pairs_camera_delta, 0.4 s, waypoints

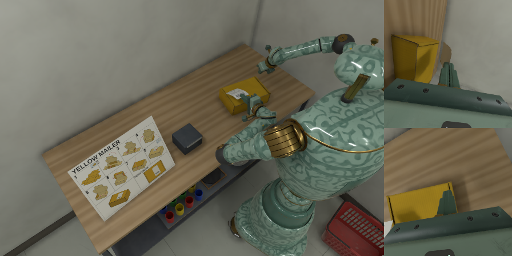R 397 -327 1620, -21 19 96, 90 -34 26, 0. L 267 -165 1475, -45 -55 70, -13 -73 -67, 0. Base. Camera 2057, 1 -60 -80

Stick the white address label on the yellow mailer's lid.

R: position x=+0 y=+0 z=+0 rotation rx=+0.0 ry=+0.0 rz=+0.2 grip=+1 | L: position x=+82 y=-74 z=+65 rotation rx=-2.2 ry=+1.4 rz=+2.2 grip=+1 | base forward=+0 left=+0 turn_left=+0.0
